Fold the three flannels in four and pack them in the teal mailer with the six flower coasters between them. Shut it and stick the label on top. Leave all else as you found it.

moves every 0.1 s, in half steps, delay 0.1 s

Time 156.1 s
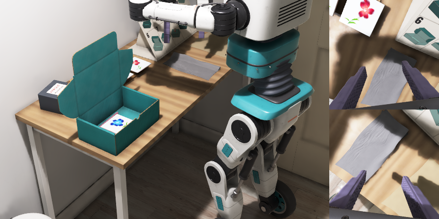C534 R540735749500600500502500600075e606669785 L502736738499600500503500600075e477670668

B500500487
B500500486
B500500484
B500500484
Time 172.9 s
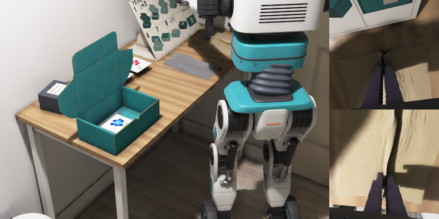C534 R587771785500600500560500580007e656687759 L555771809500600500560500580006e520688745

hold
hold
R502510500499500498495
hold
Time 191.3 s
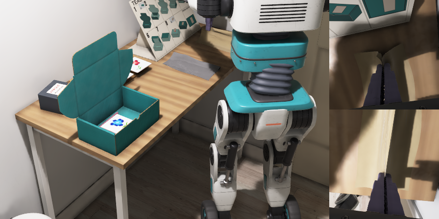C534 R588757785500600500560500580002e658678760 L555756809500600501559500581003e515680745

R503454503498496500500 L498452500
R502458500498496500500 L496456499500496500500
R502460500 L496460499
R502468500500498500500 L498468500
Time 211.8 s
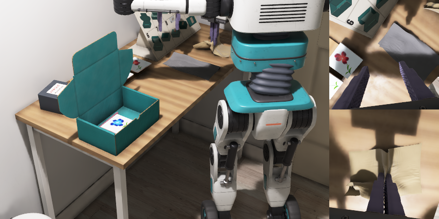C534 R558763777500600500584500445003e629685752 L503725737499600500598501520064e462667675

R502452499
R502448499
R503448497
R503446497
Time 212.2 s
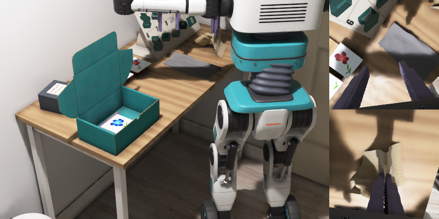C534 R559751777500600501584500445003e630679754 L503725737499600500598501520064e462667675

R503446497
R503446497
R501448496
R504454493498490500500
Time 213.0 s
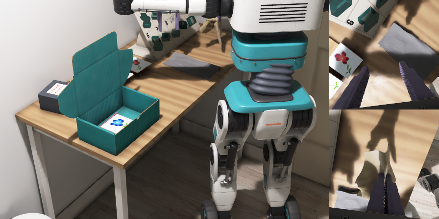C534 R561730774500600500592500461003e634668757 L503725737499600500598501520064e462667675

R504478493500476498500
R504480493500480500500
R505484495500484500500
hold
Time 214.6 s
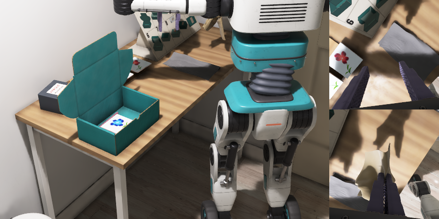C534 R562726772501600500597499477003e635665757 L503725736499600500598501520064e462667675

B476500500
R500498498502500500500 B468500500
B461500500
B455500500
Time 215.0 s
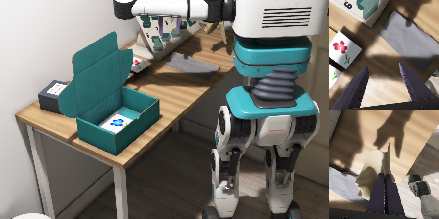C534 R563726761501600500597499476003e636665747 L504725725499600500598501520064e463667665

B449500500
B444500500
B440500500
B436500500
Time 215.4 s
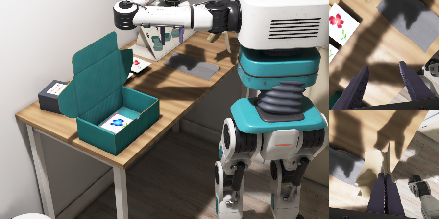C534 R565726738501600500597499476003e638665725 L507725702499600500598501520064e465667643

B433500500
B431500500
B430500500
B429500500
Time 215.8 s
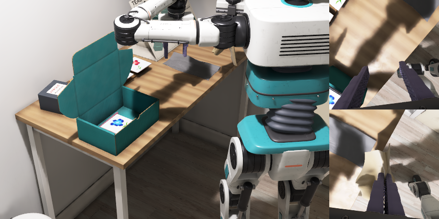C534 R569726704501600500597500476003e641665688 L510725668499600500598501520064e469667607

B430500500
B431500500
B433500500
B437500500
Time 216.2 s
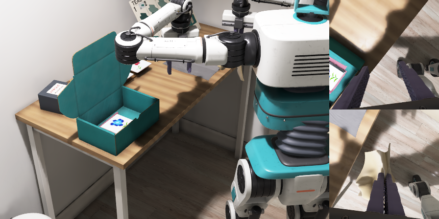C534 R571726677501600500597500476003e644665665 L512725641499600500598501520064e471667583

B441500501
B445500501
B450500500
B456500500
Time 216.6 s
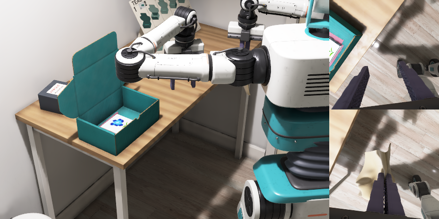C534 R573726652501600500597500477003e646665639 L515725616499600500598501520064e473667557

B463500500
B470500500
B477500500
B484500500
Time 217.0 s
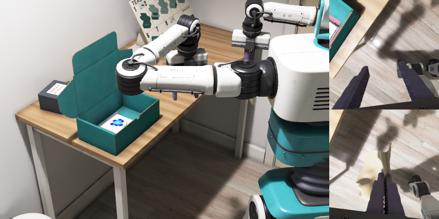C534 R575726636501600501597500477003e648665622 L516725600499600500598501520064e475667540

B492500500
B498500503
R500502502 B501500510
B501500521
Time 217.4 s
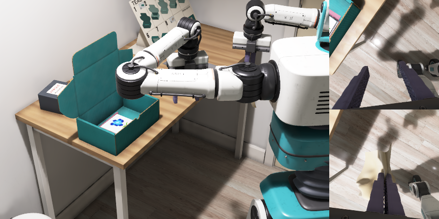C534 R574726633500600500597500477003e648665618 L516725597499600500598501521064e475667535

R499500498 L499500498 B500500532
R497500497500498500500 B499500542
L499500498 B499500550
B500500558
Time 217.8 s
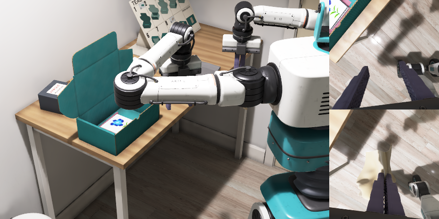C534 R561726627500600500600500491003e635665621 L508725583499600500594501533064e475667517

B500500565
B500500570
B500500574
L500500498 B500500577
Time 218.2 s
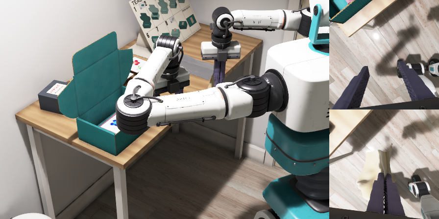C534 R541726614501600500599499512003e615665624 L498725560499600500585501552064e480667488

B500500579
B500500579
B500500577
L500500500 B500500573
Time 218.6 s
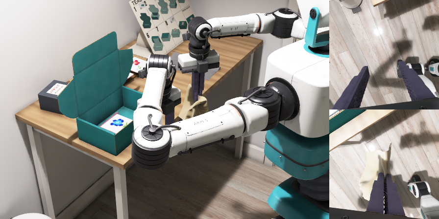C534 R524726596501600500595499532003e597665622 L493725534499600500572501569064e490667464

B500500569
B500500563
B500500556
L500500502 B500500548
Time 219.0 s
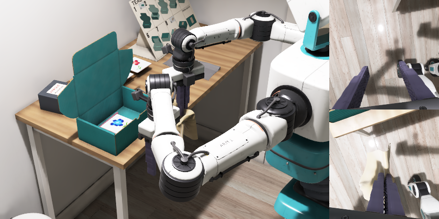C534 R511726574500600501585499553003e573665615 L495725507500600500555501583064e509667435

L500500502500500500500 B500500540
B500500530
B500500519
R501500502 L500500502 B500500508
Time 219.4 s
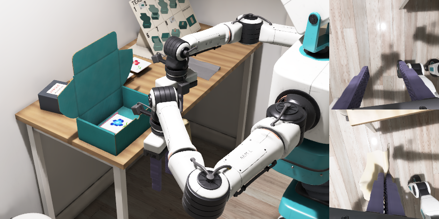C534 R507726565500600501580499560003e566665611 L497725497500600500547500588064e517667426

hold
L500500502
hold
hold
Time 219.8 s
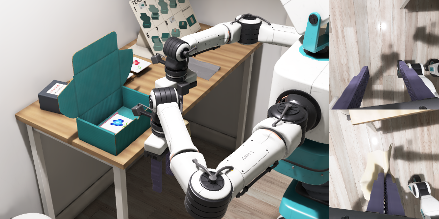C534 R507726564500600500580500561003e565665611 L497725496500600500547501588064e519667425

hold
R510498510500498500500
R522498521
R528496529500496500500
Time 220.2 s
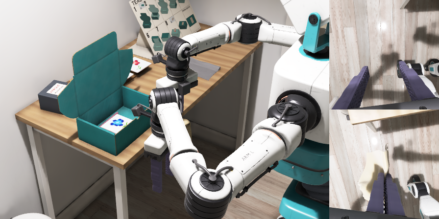C534 R508726566500600501579500561003e565665612 L497725496500600500547501588064e519667425

R534496532500494500500
R539494538500494498500
R542494542499494498500
R545494545499494498500
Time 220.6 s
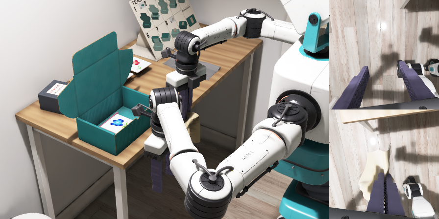C534 R516725573500600501577500564003e570665622 L497725496500600500547501588064e519667425

R550494549500494498500
R554494551500492500500
R553494553500492500500
R555494556500492498500
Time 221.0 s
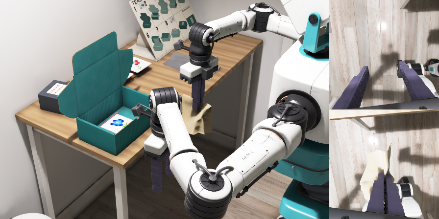C534 R527723584499600500573501568003e579666635 L497725496500600500547500588064e519667425

R557492556500492498500
R559492557500492498500
R559492557500492498500
R556492558500492498500
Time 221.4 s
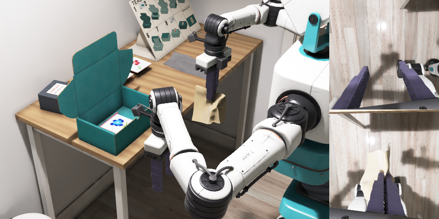C534 R539722597499600500569500573003e592666646 L497725496500600500547500588064e519667425

R557494556500492498500
R557494556500492498500
R555494554500492498500
R552494551500492498500
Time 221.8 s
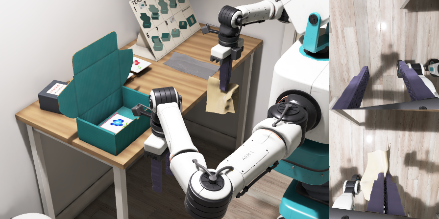C534 R553720611500600500564500577003e611666656 L497725496500600500547500588064e519667425

R550492551500492500500
R546494548500492500500
R543494543500494498500
R538494540500494498500
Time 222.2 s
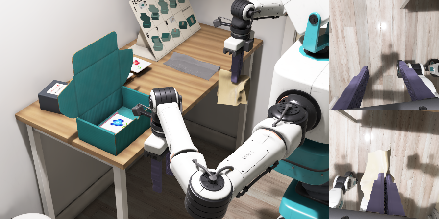C534 R562719620500600500559500580003e623667659 L497725496500600500547501588064e519667425

R535496535
R530498530500496500500
R523496524
R513498513500498498500
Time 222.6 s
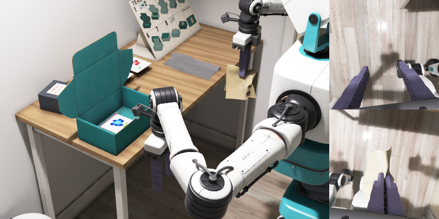C534 R569718627500600500557501582003e634667661 L497725496500600500547501588064e519667425

hold
R500500500
hold
hold
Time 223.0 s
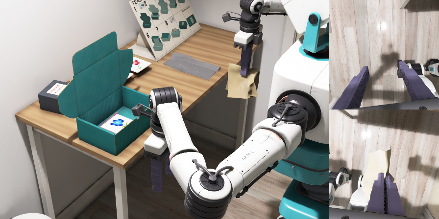C534 R570718628501600500556500583003e636667661 L497725496500600500547501588064e519667425

hold
B505500500
B514500500
B525500501
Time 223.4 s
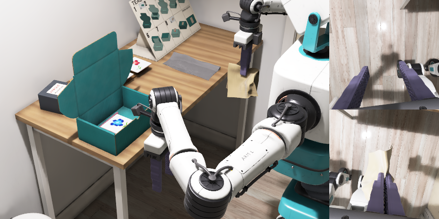C534 R570717629500600500556500583003e635667661 L496725497499600500547501588064e518667425

R497502503500500500500 B536500501
B546500501
B553500501
B559500502
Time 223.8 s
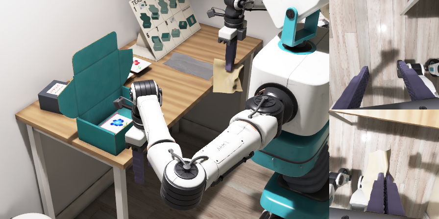C534 R552717640500600500556500583003e618667673 L479725508499600500546501589064e501667437

B563500502
B565500502
B566500501
B565500501
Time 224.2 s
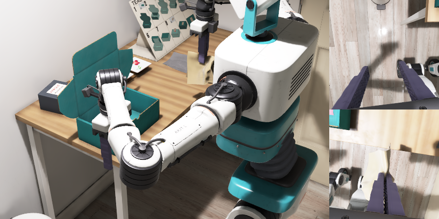C534 R531718654500600500556500583003e600667685 L459725521500600500546501589064e484667448

B562500502
B556500502
B550500501
B542500501
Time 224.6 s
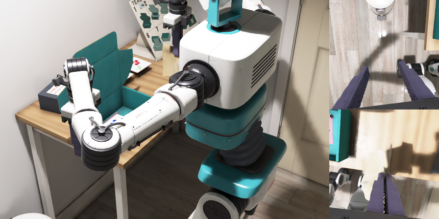C534 R509718668500600500555500583003e576667700 L437725535500600499545501589064e462667463

B533500501
B523500501
B512500500
hold
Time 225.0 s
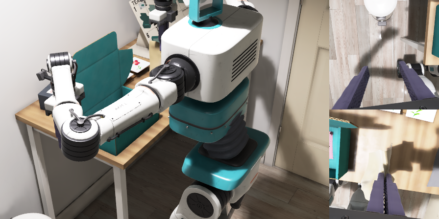C534 R497718676500600500555500583003e562667709 L425725542500600499545501589064e448667471

hold
hold
hold
hold
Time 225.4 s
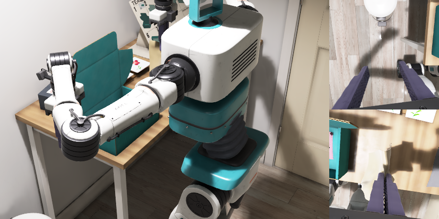C534 R498718675500600500555500583003e563667709 L426725542500600499545501589064e449667471

hold
hold
R492498492
R486496482
R479492475
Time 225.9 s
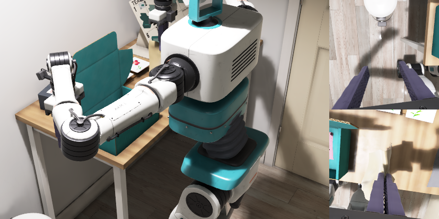C534 R497717675500600500555500583003e562667709 L426725542500600499545501589064e449667471

R476492472
R474492469
R473490467
R470490462
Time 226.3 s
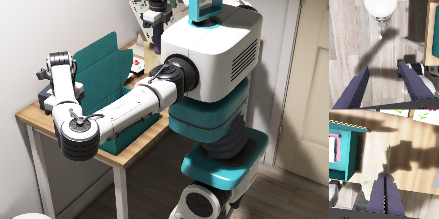C534 R492716669500600500555500583003e553666708 L426725542500600499545501589064e449667471

R466490459e453478489
R465494457500498502500e452470485
R464498453e449480482
R464500451e445488479
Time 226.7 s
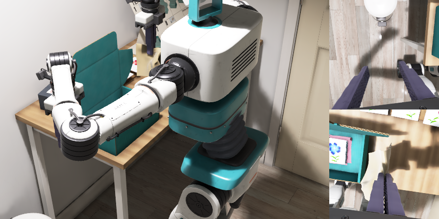C534 R485714660500600500555500584003e543662705 L426725542500600499545501589064e449667471

R463500448
R461500446
R459500445
R459500445
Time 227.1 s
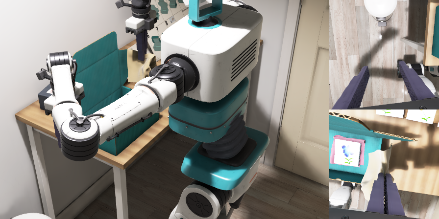C534 R476714647500600500555500584003e526660698 L426725542500600499545501589064e449667471

R459500445
R460500443
R458500443
R458500443
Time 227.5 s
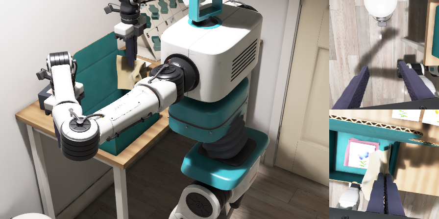C534 R467714635500600500555500584003e514659689 L426725542500600499545501589064e449667471

R460500443
R459500445
R459502445
R460510450
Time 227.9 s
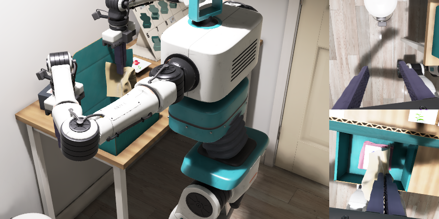C534 R458714623500600500555500584003e504658678 L426725542500600499545501589064e449667471

R461520454
R465526457
R466526459
R476532470
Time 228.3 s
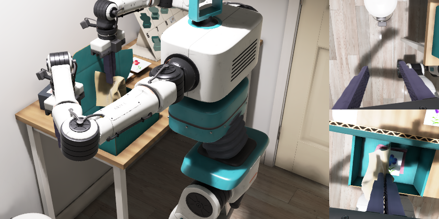C534 R449718612500600500555500584003e497660668 L426725542500600499545501589064e449667471

R486540482
R492544490
R497546495
R499542498
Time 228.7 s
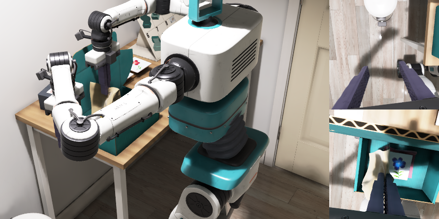C534 R446727609500600500555500584003e496665665 L426725542500600499545501589064e449667471

R499538498
R499532498
R500528498
hold
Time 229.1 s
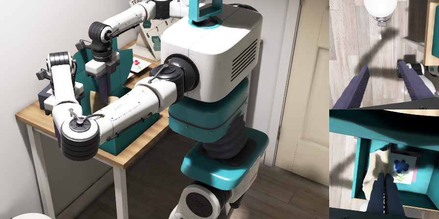C534 R446734608500600500555500584003e495668665 L426725542500600500545501589064e449667471

R500504500
hold
hold
hold
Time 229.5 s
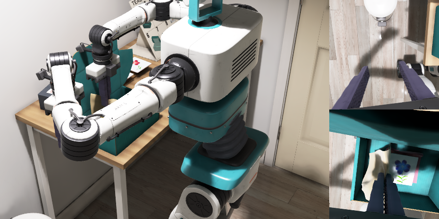C534 R446736608499600500555500584003e495669665 L426725542500600499545501589064e449667471

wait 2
R497504497500500498500
R496508493
R494514488
R494516490500502500500
R499518496
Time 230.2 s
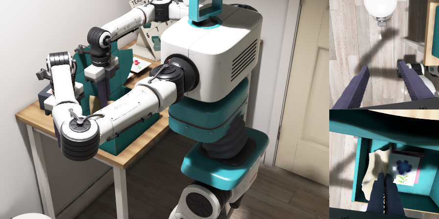C534 R445738607500600500555500584003e494670663 L426725542500600499545501589064e449667471

R501520502
R506522510
R509522514
R512522519
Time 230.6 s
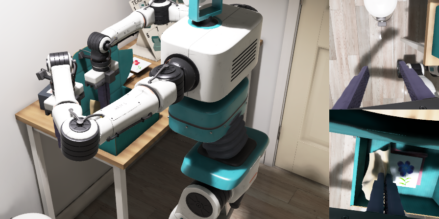C534 R446743607501600500555500583003e495672664 L426725542500600500545501589064e449667471

R513522522
R516522520
R515522522
R515522522
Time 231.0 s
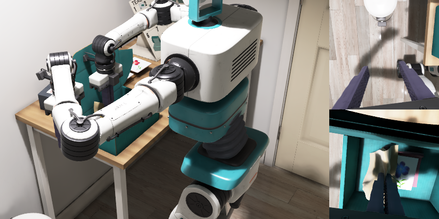C534 R449747611500600500555500583003e497674668 L426725542500600500545501589064e449667471

R513524522
R514524520
R514524520
R515522522
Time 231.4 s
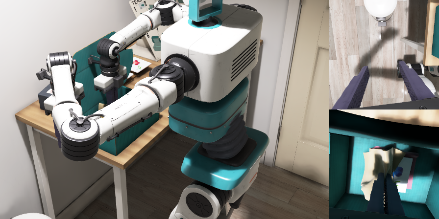C534 R452753616501600500555500583003e500677673 L426725542500600500545501589064e449667471

R513522522
R512522519
R512520519
R514516520
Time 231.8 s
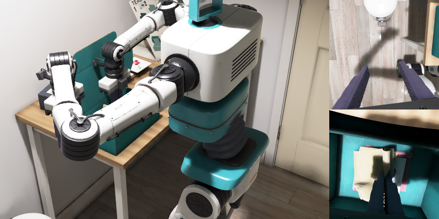C534 R455758621501600500555500583003e503679676 L426725542500600500545501589064e449667471

R512514517
R511514515
R509514512
R509510512
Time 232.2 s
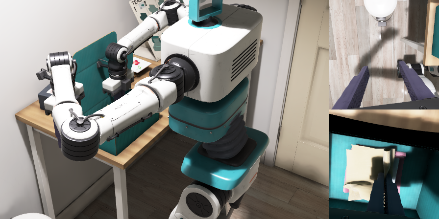C534 R458761625501600500555500583003e507681680 L426725542500600500545501589064e449667471

R507508512
hold
hold
hold
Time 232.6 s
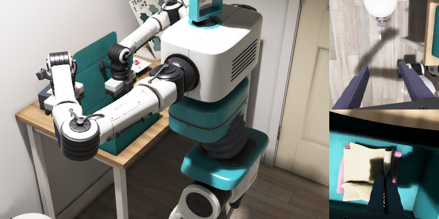C534 R459763627501600500555500583003e508681682 L426725542500600500545501589064e449667471

R504502499
R509504498
R509506496500498500500
R509506496
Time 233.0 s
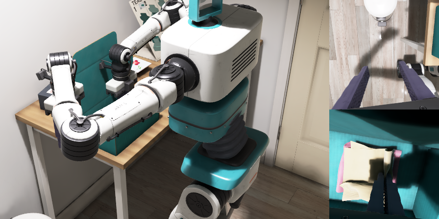C534 R460763626500600500555500584003e508681682 L426725542500600500545501589064e449667471

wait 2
R500500500
hold
R500500500500500500519
R503500503500500502500
